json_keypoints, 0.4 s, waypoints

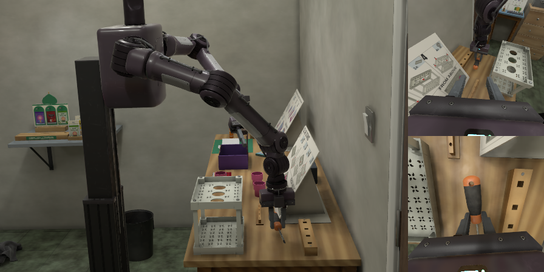R 523 -172 56, 0 1 -100, 99 13 0, 26. L 442 94 273, 28 -77 -58, -94 -34 0, 48. Base. Camera 460 -1912 787, -9 97 -23, 100 8 -5
{"right": {"points": [522.4, -173.6, 175.8, 500.1, -175.0, 55.8, 545.2, -168.9, 55.9]}, "left": {"points": [408.6, 186.5, 341.8, 410.3, 82.8, 272.5, 474.5, 106.2, 272.7]}, "base": [0.0, 0.0, 0.000]}

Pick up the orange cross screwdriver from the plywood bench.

{"right": {"points": [506.0, -100.5, 269.4, 482.0, -61.8, 157.9, 501.2, -56.2, 157.5]}, "left": {"points": [407.8, 186.5, 341.9, 409.6, 82.8, 272.5, 473.8, 106.3, 272.7]}, "base": [-0.1, 0.1, 0.000]}
